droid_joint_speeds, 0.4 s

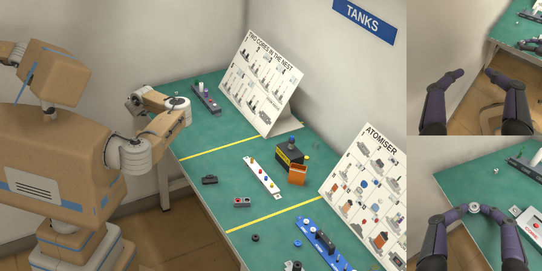R joints 88 8 -96 81 -46 -52 -135, 615 -46 24, 82 12 -56, 14 -99 0, 19, tips 0 -18 145, 0 17 146. L joints 132 44 -104 135 -72 -18 -99, 467 227 172, 72 -13 -68, -18 -98 0, 39, tips 0 28 146, 0 -28 147. Torso joints 365. Base. Camera -915 -853 1227, 73 28 -62, 35 -94 -1

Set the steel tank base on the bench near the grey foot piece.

[0.23, 0.05, 0.22, 0.49, -0.37, 0.24, 0.06, 0.97, 0.000, -0.002, 0.001, 0.000, 0.006, 0.003, 0.00, 0.00, 0.00, 0.00, 0.00, 0.00, 0.00, 0.69, 0.000, 0.000, 0.000, 0.000, 0.000, 0.000, 0.000, 0.000, 0.000, 0.000]
